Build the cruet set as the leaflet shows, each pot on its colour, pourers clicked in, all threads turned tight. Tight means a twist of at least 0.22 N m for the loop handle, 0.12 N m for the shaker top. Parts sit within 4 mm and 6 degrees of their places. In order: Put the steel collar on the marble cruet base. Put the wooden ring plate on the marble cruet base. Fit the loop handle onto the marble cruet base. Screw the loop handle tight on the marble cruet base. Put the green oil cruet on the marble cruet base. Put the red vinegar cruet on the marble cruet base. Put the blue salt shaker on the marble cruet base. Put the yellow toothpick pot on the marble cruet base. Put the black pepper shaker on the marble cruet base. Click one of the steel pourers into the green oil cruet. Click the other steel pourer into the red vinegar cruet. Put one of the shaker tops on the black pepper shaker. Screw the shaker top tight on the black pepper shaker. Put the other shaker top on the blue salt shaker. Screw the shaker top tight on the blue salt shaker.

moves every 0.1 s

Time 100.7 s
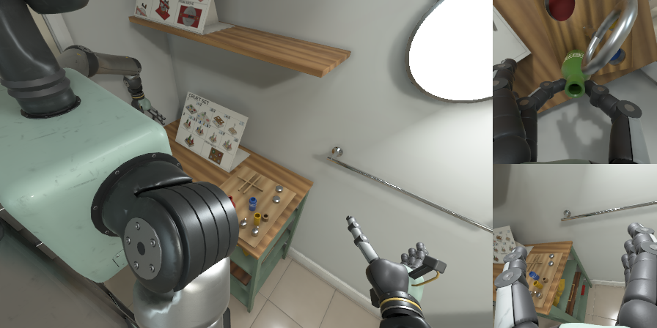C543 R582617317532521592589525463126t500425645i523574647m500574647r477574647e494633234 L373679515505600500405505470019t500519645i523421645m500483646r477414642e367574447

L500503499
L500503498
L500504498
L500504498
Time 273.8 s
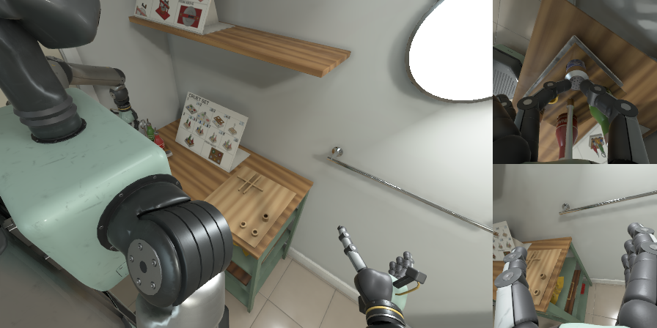C543 R580627317532521592589526463126t500425645i523574647m500574647r477574647e492643236 L356687504500600501527499596010t500516645i523398629m500488645r477404635e346581440

L498518501499530501500m500499504
L498518501499524501500t500496500
L498518501499516501500
L498518501499512500500m500500503
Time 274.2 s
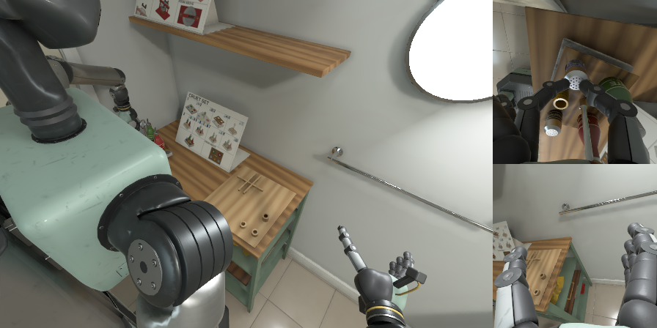C543 R580627317532521592589526463126t500425645i523574647m500574647r477574647e492643236 L356687504500600501557499582012t500515645i523398629m500485648r477404635e347581440

L498518500499512500500t500497500m500502502
L498517499499511501500m500504501
L497516497499511501500m500507499
L497516497499512501500m500509498
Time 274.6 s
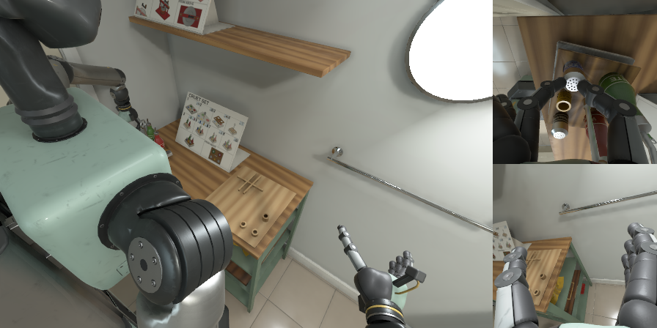C543 R580627317532521592589526463126t500425645i523574647m500574647r477574647e492643236 L356688505501600502569498573014t500512644i523398629m500481650r477404635e346581440

L497516497498512501500t500500501m500510497
L499502502499495500500m500511497
Lt500500502m500512496
L500503502500497500500m500512495
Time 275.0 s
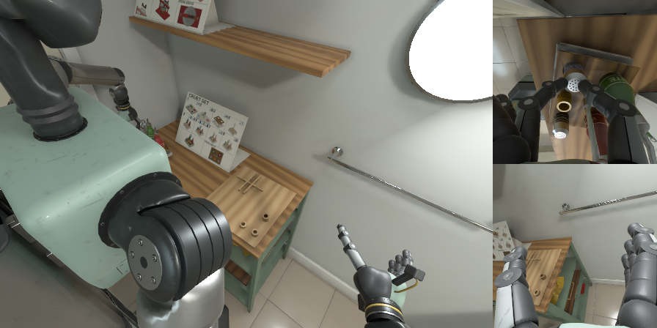C543 R580627318532521592589525463126t500425645i523574647m500574647r477574647e492643236 L356687506501600502568498573013t500513645i523398629m500483649r477404635e346580440

Lt500500501m500513495
Lm500513494
L501498498t500501500
L502486497t500505500m500509494
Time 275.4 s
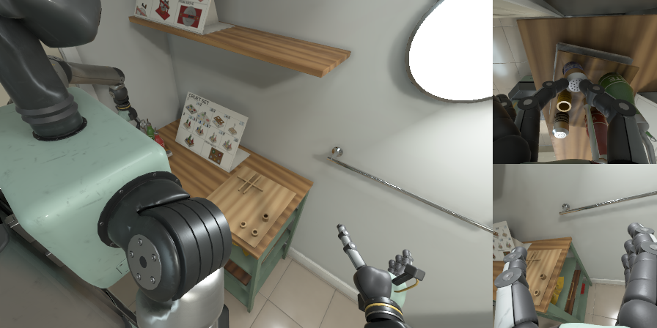C543 R580627318532521592589525463126t500425645i523574647m500574647r477574647e492643236 L356687506501600502569498573012t500516646i523398629m500486648r477404635e346580440

L501477496t500508499m500502495
L501474495t500510499m500488501
L501476495t500507499m500485503
L502479496
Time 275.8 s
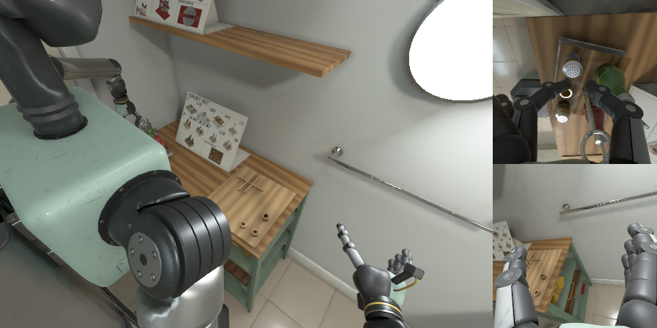C543 R580626318532521592589525463126t500425645i523574647m500574647r477574647e492643236 L357677505501600502569498573022t500523645i523398629m500484645r477404635e341577437

L502486497
L501494499t500501500m500497501
hold
hold
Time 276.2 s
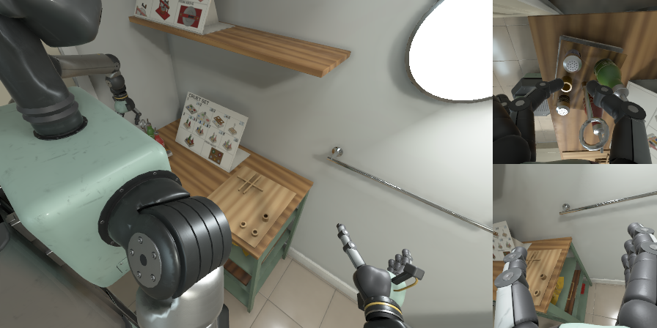C543 R580627318532521592589525463126t500425645i523574647m500574647r477574647e492643236 L357673505501600502569498573029t500524645i523398629m500478647r477404635e341576436

L499499498
L501494497500501500500t500504500m500496500
L504486495500502500500t500507500m500493500
L509478496500506500500t500510500m500490500
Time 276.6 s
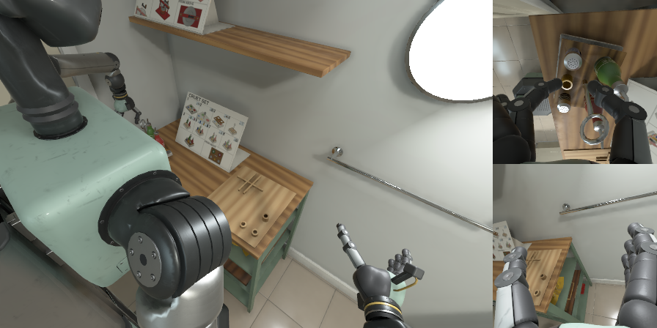C543 R580627318532521592589525463126t500425645i523574647m500574647r477574647e492643236 L358671504501600501570498572035t500527645i523398629m500475647r477404635e340576436

L513471500501514500500t500512500m500489500
L520474506502521501500t500510500m500490500
L528483511503524503500
L535487506508524505500
